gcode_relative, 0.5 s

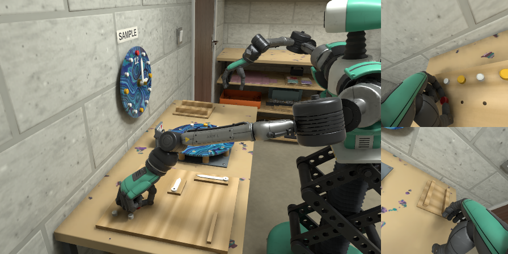R 470 -214 155, -1 0 -100, 96 -27 -1, 60, tips 15 9 124, 21 84 126, 4 85 125, -12 85 121, -28 87 109. L 637 507 8, -1 1 -100, -86 -51 0, 6, tips 18 -31 106, 18 -60 107, 7 -44 71, -10 -40 63, -21 -39 57. Base. Camera 349 1050 528, 23 -88 -42, -97 -25 0

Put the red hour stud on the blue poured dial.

T1 G91 G1 X0.0 Y0.0 Z0.0 A0.0 B0.0 C0.0 S60.0
T2 G91 G1 X0.9 Y-25.8 Z49.5 A0.0 B-0.1 C5.1 S0.0
T2 M100 (thumb) -0.2 -0.9 -0.4
T2 M100 (index) 0.2 0.9 -0.1
T2 M100 (middle) 0.1 -0.1 -4.5
T2 M100 (ring) 0.2 -0.3 -4.3
T2 M100 (little) -0.5 -0.6 -3.0
